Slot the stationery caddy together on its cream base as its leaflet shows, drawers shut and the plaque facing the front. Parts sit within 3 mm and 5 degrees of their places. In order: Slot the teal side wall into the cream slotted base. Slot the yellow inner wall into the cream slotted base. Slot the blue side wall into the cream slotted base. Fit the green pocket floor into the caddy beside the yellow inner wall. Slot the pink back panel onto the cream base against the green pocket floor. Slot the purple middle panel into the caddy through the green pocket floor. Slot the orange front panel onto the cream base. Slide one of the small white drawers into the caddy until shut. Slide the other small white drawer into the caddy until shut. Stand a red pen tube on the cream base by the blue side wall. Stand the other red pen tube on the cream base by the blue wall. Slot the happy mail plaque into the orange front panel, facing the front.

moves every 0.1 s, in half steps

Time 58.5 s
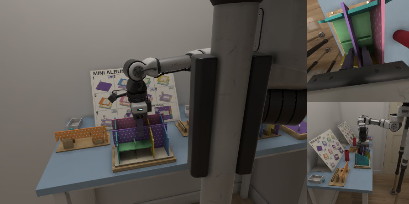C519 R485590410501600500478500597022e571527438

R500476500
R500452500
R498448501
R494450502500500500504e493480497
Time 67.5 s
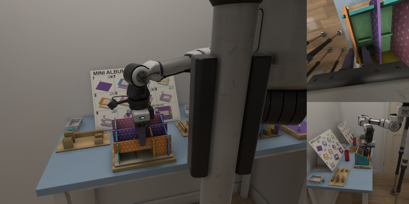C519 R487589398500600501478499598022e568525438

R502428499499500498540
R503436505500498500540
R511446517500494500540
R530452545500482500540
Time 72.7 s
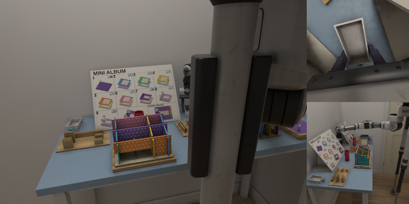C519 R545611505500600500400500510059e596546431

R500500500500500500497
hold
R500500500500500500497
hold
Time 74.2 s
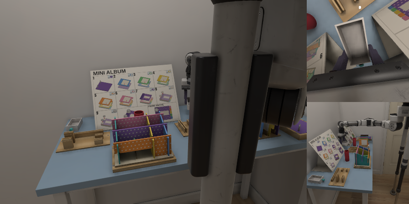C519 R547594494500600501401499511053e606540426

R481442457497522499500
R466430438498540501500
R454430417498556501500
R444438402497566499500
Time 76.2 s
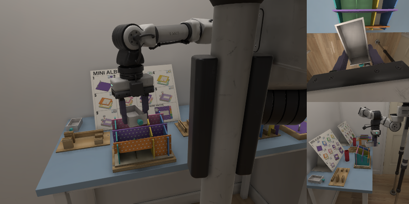C519 R484565383501600501593499537053e561506433

R465544437498542501500e422508499
R482540466498522501500e460506498
R494524487498510501500
hold
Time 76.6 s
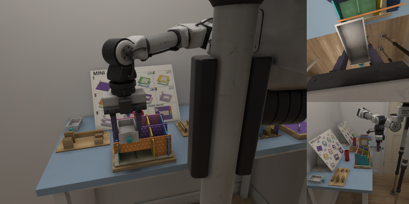C519 R480572376501600500598499522053e549507433

R498500501
hold
R500504500
R499522496
R499544491497502499500
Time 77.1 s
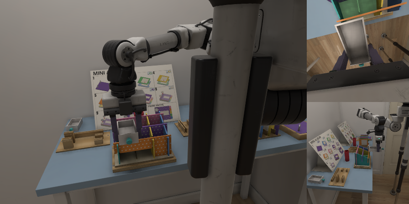C519 R480573376500600500597500522053e549508433

R499568496
R500584500
R499590503
R499586503
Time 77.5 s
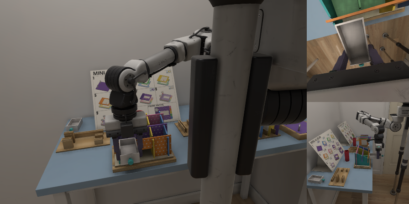C519 R480589375501600499598499522053e546515435

R501570502e487542506
R501550502
R499534503
R498522501
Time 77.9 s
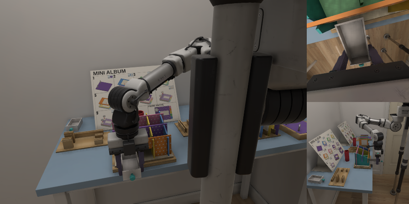C519 R480603375501600499598499522053e544522436

R497512499
R494506499
R493504500
R493502500
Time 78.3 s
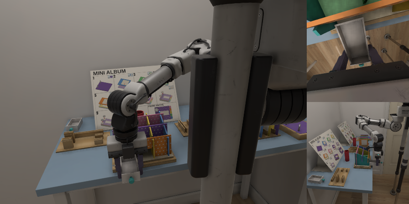C519 R479605375501600499598500522053e542523436

R495500503
R496500508
R494500516
R493500519
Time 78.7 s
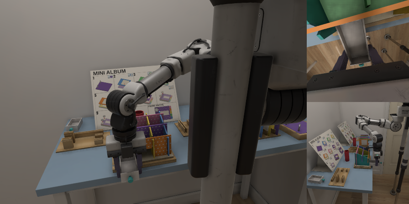C519 R478605377501600499598499521053e543523436

R494500513
hold
hold
R494500523
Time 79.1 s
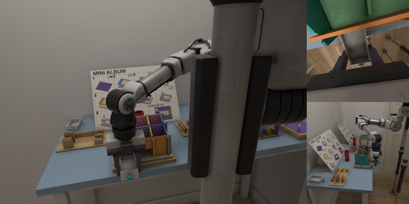C519 R478605378501600499598499521053e543523436

R490498543
R489498545
R491500540501500502511
R492500524
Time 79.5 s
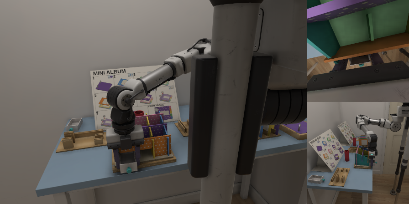C519 R476605387501600499598499521053e548523437

R497500509
hold
hold
hold
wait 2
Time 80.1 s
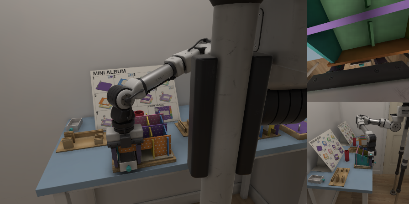C519 R475605388500600499598500521064e548523437

R504500485
R507498471
R509498460
R511498455
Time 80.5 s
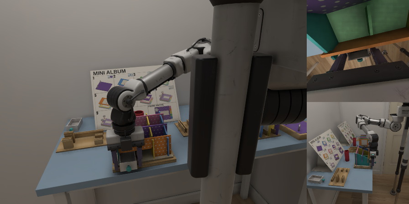C519 R477605383500600499598500521064e546523436

R509498460
R507500471499500498500
R504500485
R501500494
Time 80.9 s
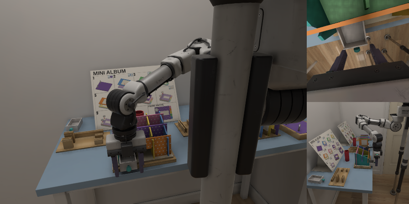C519 R478605377501600499598499521064e543523436

hold
R500500500500500500460
R500500500500500500460
R500500500500500500460
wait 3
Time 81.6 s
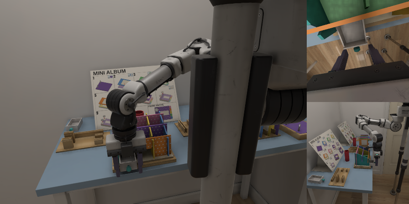C519 R478605376501600499598499521050e543523436

R500500500500500500460
R500500500500500500464
hold
hold
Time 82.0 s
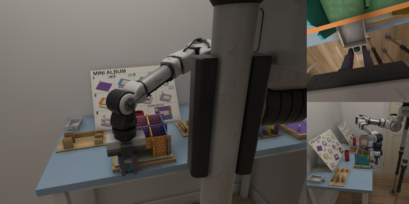C519 R478605376501600499598499521020e543523436

hold
hold
hold
hold
R497500517
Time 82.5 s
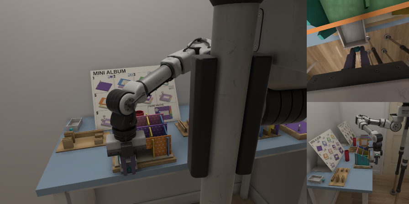C519 R478605377501600499598499521014e542523436

R493500533
R489500545
R489500548
R491500540
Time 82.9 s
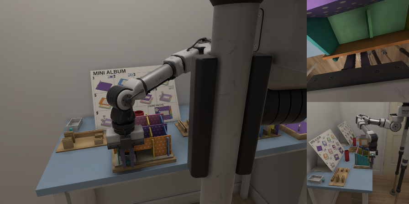C519 R476605386501600499598499521014e547523437

R493500529
R497500517
hold
R498500504
hold
R498500504503500501510
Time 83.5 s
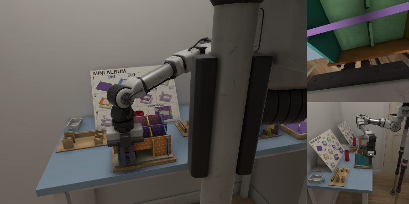C519 R476605389501600498598499521014e549523437

hold
hold
hold
hold
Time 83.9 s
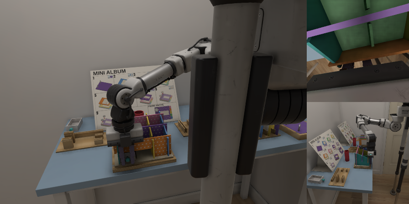C519 R475605389501600499598499521024e548522437

hold
hold
hold
R500476500
R499446498
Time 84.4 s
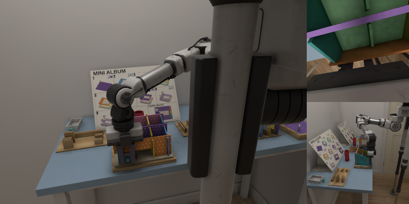C519 R475604389501600500598499521024e549521437

R499416498
R499400498
R500412500
R498432501500500500508
